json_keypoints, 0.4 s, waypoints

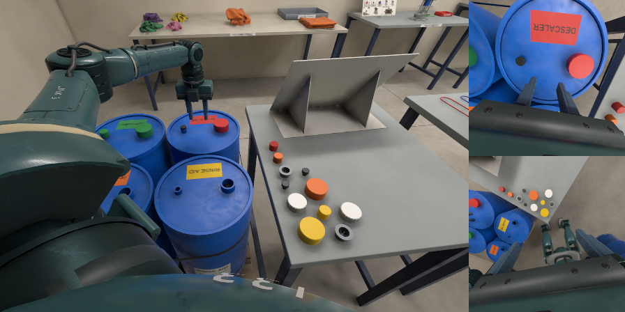R 413 46 478, 0 0 -100, 0 -100 0, 110. L 494 553 87, 0 -1 -100, 62 -79 0, 41. Base. Head 40 44. Camera 92 53 498, 55 46 -69, 64 -77 0
{"right": {"points": [413.5, 46.0, 597.9, 413.4, 111.1, 477.9, 413.5, -18.9, 477.9]}, "left": {"points": [494.2, 553.6, 206.6, 513.0, 529.0, 86.7, 475.3, 577.0, 86.5]}, "base": [0.0, 0.0, 0.000], "head": [0.698, 0.767]}

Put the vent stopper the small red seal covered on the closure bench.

{"right": {"points": [413.8, 45.8, 597.8, 413.8, 110.9, 477.8, 413.8, -19.1, 477.7]}, "left": {"points": [468.2, 616.0, 180.5, 489.1, 593.6, 60.6, 446.4, 637.3, 60.5]}, "base": [0.0, -0.1, 0.000]}
